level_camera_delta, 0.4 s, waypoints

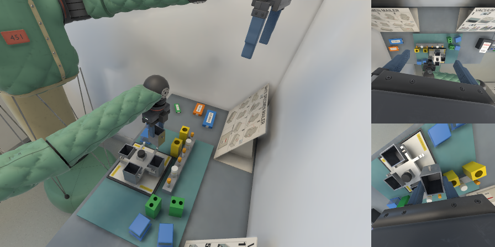R -61 558 538, 1 100 0, 56 0 83, 45. L 172 131 412, 0 100 0, -56 0 -83, 110. Base. Camera 740, 7 68 73, 99 -11 0

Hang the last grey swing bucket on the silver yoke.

R467513493500474501494 L500500500 B500500500
